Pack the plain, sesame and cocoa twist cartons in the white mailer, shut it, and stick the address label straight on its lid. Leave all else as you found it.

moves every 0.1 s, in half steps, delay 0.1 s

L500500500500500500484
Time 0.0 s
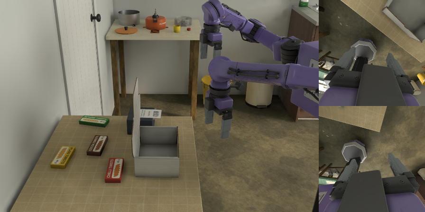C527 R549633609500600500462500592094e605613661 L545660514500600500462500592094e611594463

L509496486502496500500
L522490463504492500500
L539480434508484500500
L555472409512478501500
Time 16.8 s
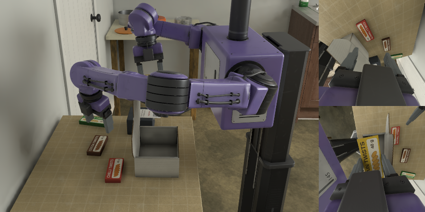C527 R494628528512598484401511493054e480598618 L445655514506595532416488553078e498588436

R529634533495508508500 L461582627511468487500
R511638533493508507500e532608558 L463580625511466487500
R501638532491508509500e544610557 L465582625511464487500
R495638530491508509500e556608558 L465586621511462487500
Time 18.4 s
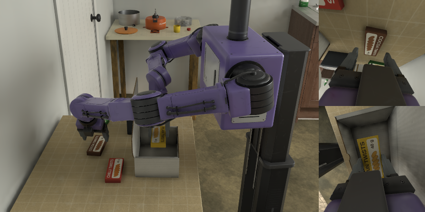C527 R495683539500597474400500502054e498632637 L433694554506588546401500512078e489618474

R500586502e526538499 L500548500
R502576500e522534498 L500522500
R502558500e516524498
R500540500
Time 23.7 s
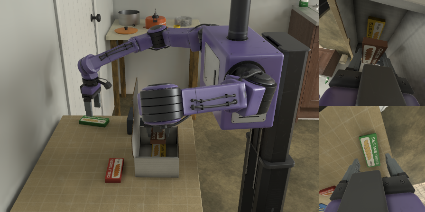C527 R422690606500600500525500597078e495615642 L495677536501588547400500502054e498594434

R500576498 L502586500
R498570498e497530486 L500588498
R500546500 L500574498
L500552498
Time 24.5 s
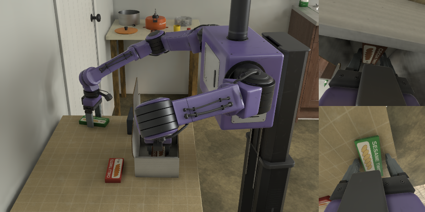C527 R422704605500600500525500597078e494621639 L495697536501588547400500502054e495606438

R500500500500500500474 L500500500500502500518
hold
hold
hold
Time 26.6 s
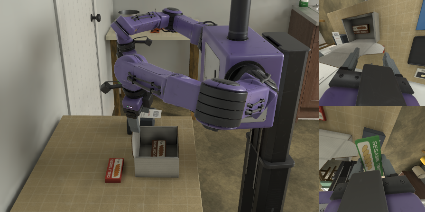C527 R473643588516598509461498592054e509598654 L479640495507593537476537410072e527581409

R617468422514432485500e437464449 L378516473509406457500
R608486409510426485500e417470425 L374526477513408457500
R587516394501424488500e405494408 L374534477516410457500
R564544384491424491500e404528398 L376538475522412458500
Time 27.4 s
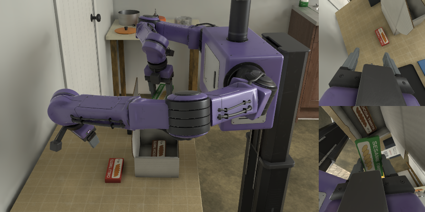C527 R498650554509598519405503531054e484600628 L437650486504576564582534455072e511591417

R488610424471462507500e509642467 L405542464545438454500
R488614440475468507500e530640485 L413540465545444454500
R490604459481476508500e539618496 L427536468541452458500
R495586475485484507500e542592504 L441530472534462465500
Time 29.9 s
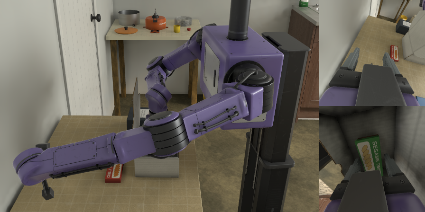C527 R495694539500600501400500502072e496645622 L414660477491547588599500510072e500611429

R502442502e476470500
R505410513506500501500e460444498
R507390527512502499500e448418497
R512384541520504498500e442392496
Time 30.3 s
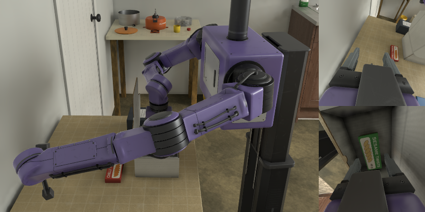C527 R496683540500600502400500502072e492640622 L414660477491547588599500510072e500611429

R515390554526506497500e448378499
R515396564531510495500e462372502
R515402570533512493500
R512404574535518490500
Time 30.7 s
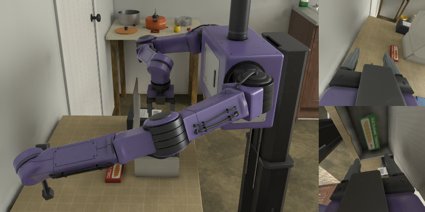C527 R498662551502598519400501507072e482615623 L414659477491547588599500510072e500611429

R510406577535524488500
R502404581536534486500e521374530
R494404580534544483500e536384538
R480406574532558481500e546398541
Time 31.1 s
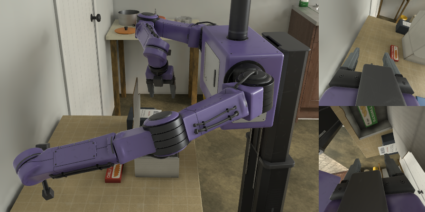C527 R499647563513593535403505522072e483597626 L414660477491547588599500510072e500611429

R467412565528568479500e550410539
R455424550522578478500e545428529
R444434536520582480500e538442520
R437448524518584482500
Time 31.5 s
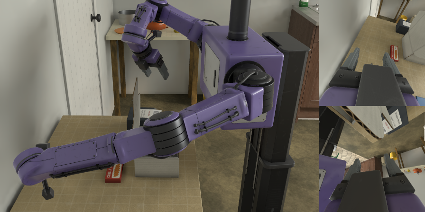C527 R493632574540583538421510561072e492581633 L414659477491547588599500510072e500611429

R432458513516582484500
R429466505516582486500
R426472498516582486500e497482486
R423480490516584486500e492492483
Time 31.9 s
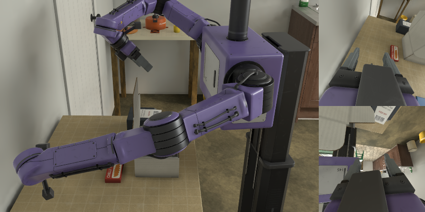C527 R481625576564575519463508593072e495574633 L414660477491547588599500510072e500611429

R419490486515584488500e488498483
R416498479517584490500e488504485
R414506473517584494500e485512488
R415514467515584495500
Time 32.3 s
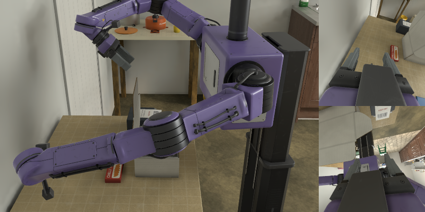C527 R465623572571569486521498598072e493574629 L414660477491547588599500510072e500611429

R413522463512584499500
R414528459510584503500
R412534455507584507500e499516510
R412538453505582509500e503516514
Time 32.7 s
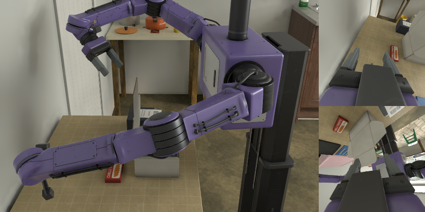C527 R451626566560570461561492579072e491575629 L414660477491547588599500510072e500611429

R413542451501580510500e504516517
R413544451497580510500
R417546451495578512500
R428540456493568509500
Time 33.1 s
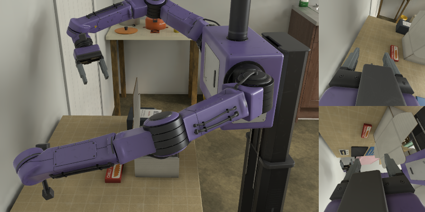C527 R436634558531572439592494540072e491578631 L414660477491547588599500510072e500611429

R443532466493554509500
R466520478495532508500
R485510488
R496502496498504502500
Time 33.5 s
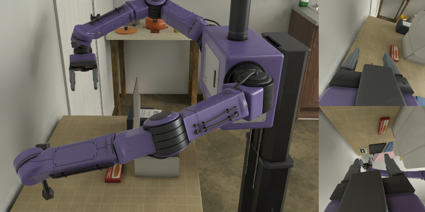C527 R426639553508571430599500511072e492578632 L414660477491547588599500510072e500611429

hold
R502500498500500500500
B499500499
B492500497
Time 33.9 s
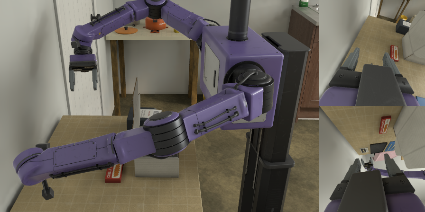C527 R426639552508571430599500510072e492579632 L414660477491547588599500510072e500611429

B479500492
B464500485
B453501480
B445501477
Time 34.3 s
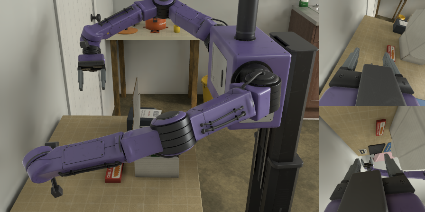C527 R436640557506571430600499508072e503578634 L422661482494547588600500507072e506611432

R508494505 B441501476
L500500500 B443501477
B450501479
B459501484
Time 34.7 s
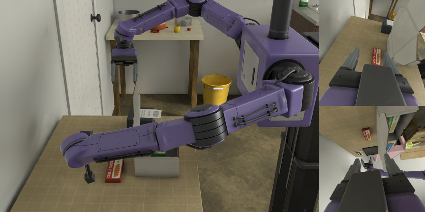C527 R465639569500571429600500500072e535578641 L445659495499547588600501500072e524611438

R496504498 L496504498 B472501489
B487500496
hold
hold
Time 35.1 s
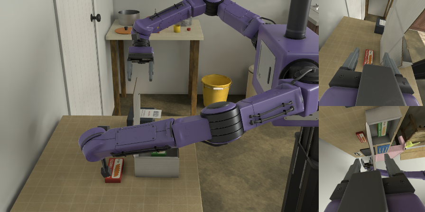C527 R477638573498571429600500497072e552578644 L455659499502547588600501498072e533611441

hold
hold
hold
hold
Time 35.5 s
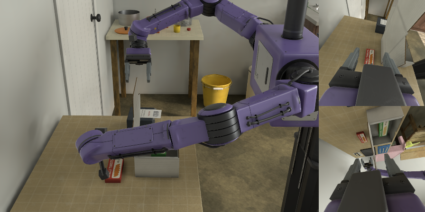C527 R476639572499571429600500498072e551578643 L454659499502547588600500498072e533611441

hold
hold
hold
hold
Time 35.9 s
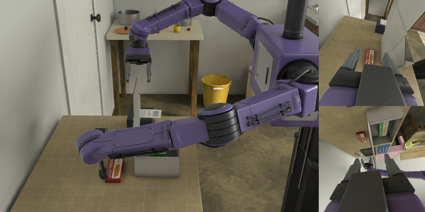C527 R475639572499571429600500498072e551578643 L454660499502547588600500498072e533611441

R504514484500500500480 L512500498500500500488
R503530464 L520502498
R503546446 L524502495
R501554440 L524500497
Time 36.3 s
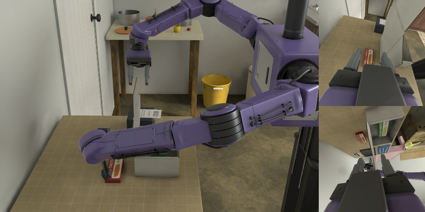C527 R476643567499571430600499498052e549579641 L456660499502547588600500498060e535610437

R501558438 L524498499
R501558442 L522498499
R499552450 L516500500
R499542458 L512500500
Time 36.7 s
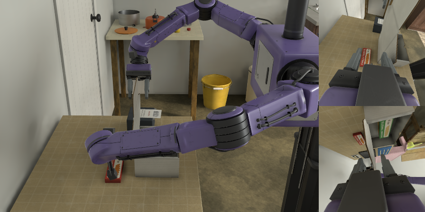C527 R476652558499571430600499498052e544581637 L460660498502547588600500498060e537610434

R499526474 L508500500
hold
hold
hold
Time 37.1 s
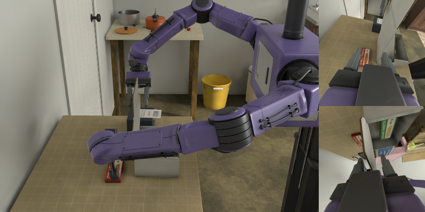C527 R476657554499571430600500498052e541584634 L461660498502547588600500498060e538609432

R500500500
R500500500500500500460
R500500500500500500460
R500500500500500500460
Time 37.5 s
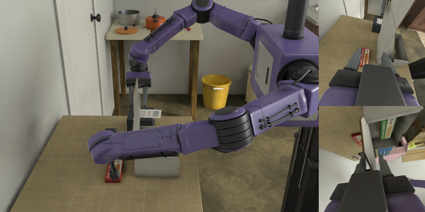C527 R476657554499571429600500498012e541584634 L461660498502547588600500498060e538609432

hold
L504500500
L526500501
L550500503
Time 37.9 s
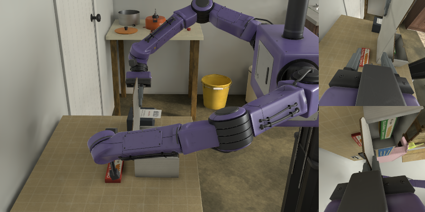C527 R476657554499571429600500498006e541584633 L462660499502547588600500498060e539609431

L570500510
L574498520
L565498539
L545500553
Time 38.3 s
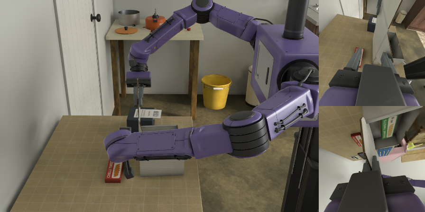C527 R476657554500571429600500499007e541584634 L473660500501547588600501498060e545608423

L526500567
L508500574
L496500572
L489500562
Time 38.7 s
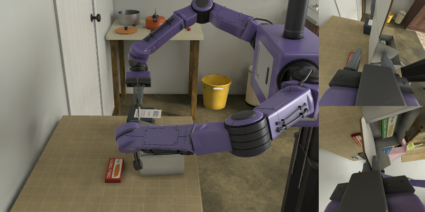C527 R476657554499571429600499499007e541584634 L477660511502547588600500497060e546607423

L489500542500498500500
hold
hold
L500500502
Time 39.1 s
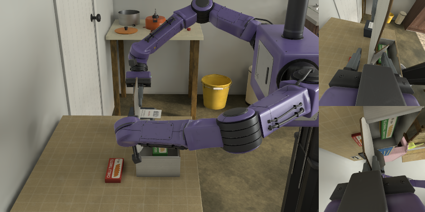C527 R476657554499571430600500498006e541584634 L476660518502547588600500498060e542607427

hold
L500500502500500500460
L500500500500506500460
L498500500500510500460
L498500500500510500480
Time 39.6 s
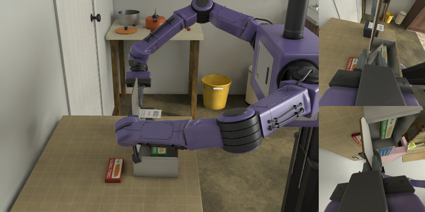C527 R476657554499571430600500498006e541584633 L476660518503547588600500497020e542607427

hold
hold
hold
hold
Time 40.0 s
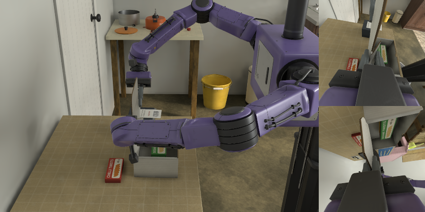C527 R476657554499571430600500498006e541584633 L476660518507547588600500492020e540608429

hold
hold
R500500500500500500540
R500500500500500500540
R500500500500500500540
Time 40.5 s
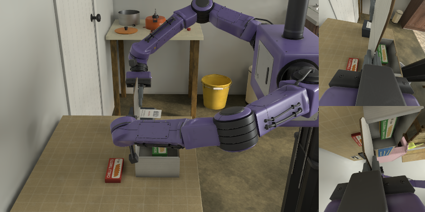C527 R476657554499571430600500498011e541584633 L476660518507547588600500492007e540608429

hold
hold
hold
R502500516
R505504542e517510530
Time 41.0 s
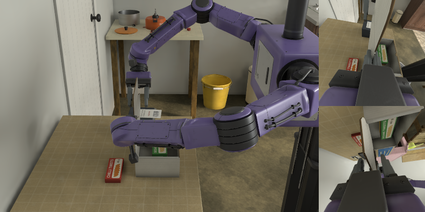C527 R476657554499571430600500498051e541584633 L476660518507547588600500492007e540608429

R510508570
R514512592
R526512583
R547510557
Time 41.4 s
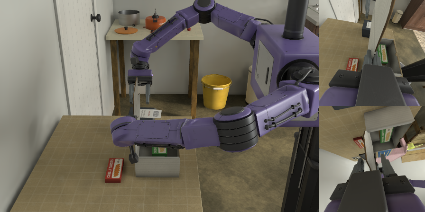C527 R477658564499571429600500498051e545585640 L476660518507547588600500492007e540608429

R562506521
R570500490
R565500466
R555500447e508490504 L500500500500496502500
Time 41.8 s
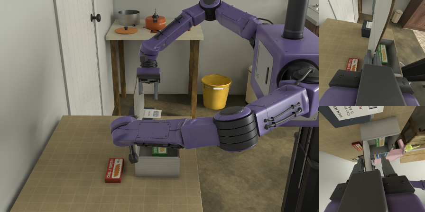C527 R488659570498571430600500497052e554583648 L476660518508547588600500491007e540608429

R543504441498498502500e498494496 L506500500500494510500
R535508445498498504500e494496492 L514502500500496520500
R537518459500498510500e500498498 L524506499501496534500
R543530477500500516500e512502512 L536510501501498546500
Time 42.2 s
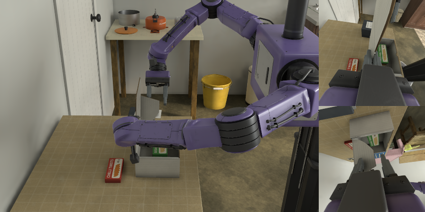C527 R494660562498571429600501498051e553582648 L477660518505547588600505492007e542608427

R550542489501500522500 L546514501501498558500
R550550497499500524500 L550522501501500564500
R544554501501498524500 L550526501504500566500
R538552505501498522500 L546530501501500562500
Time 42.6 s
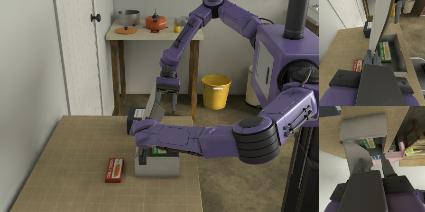C527 R504668559488570429599515498051e557584651 L485662518486545588591542493007e554611416

R532534519500500520500 L538530499501500554500
R531506541500500516500 L530528499501500544500
R523468547504502514500 L522522499501500534500
R505436534508502512500 L516518500501500524500
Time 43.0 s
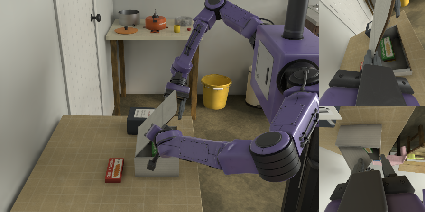C527 R510672563480568430596527498051e564584656 L492667518473537589572569493007e562617412

R484410508512504510500 L512514500500500516500
R470394489516504510500e519396460 L508512498500500512500
R465390473518506510500 L506510498502502510500e516524498
R467398459518506512500 L506508498502500508500e516522498
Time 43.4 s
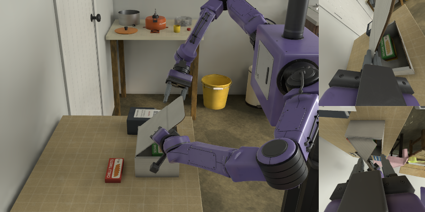C527 R508659565474571434595533498051e568572653 L494668518469534589565576493007e564620411

R477424441518506510500 L504508498500500506500e514522500
R488458424516506510500
R498484412514506508500
R504498406512506508500
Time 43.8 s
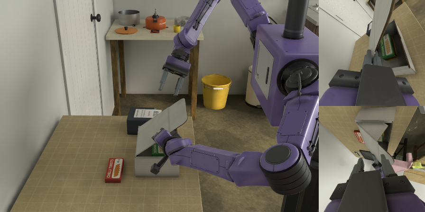C527 R504644554467576445592539498051e566549630 L494669518467533589561579493007e566623411

R508506406512506506500
R512512408512506506500
R518524424510504506500 L500502498
R527540449
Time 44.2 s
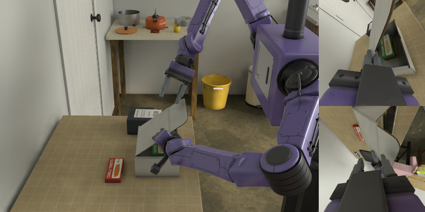C527 R505645540462579451591542498051e565541609 L494669518467533589561579493007e566624411

R527552475
R522562493
R508568500500500500500
R490570502
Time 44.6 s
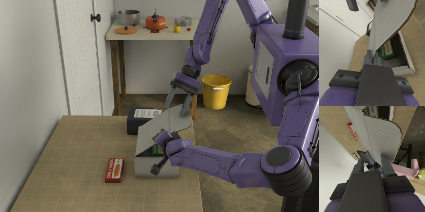C527 R510654533460579454590544498051e562542592 L494670517467533589561579493007e566624411

R474564501
R462556503 L500498502502500498500
R456548503e454540487
R456542503 L502502502502500502500
